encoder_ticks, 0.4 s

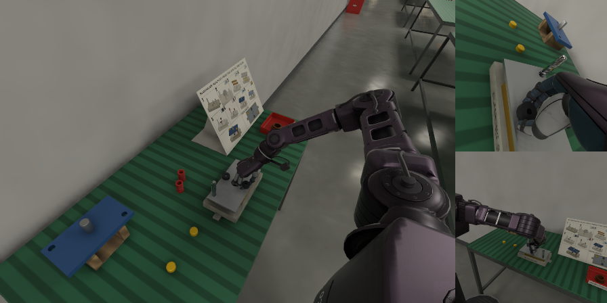R joints 76 91 -114 102 125 -27 -67, 350 -377 869, -1 0 -100, 71 71 0, 20, tips 12 22 105, 20 55 105, 5 54 105, -8 36 47, -18 35 43. Torso joints 716. Base. Camera 226 103 1493, 28 -67 -69, -90 -43 5
2910,3088,751,3207,3467,1740,1291,20,12,22,105,20,55,105,5,54,105,-8,36,47,-18,35,43,716,0,0,2048

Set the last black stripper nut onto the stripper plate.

2907,3088,751,3211,3460,1747,1301,22,11,19,105,20,57,105,5,56,105,-8,36,47,-18,34,43,716,0,0,2048
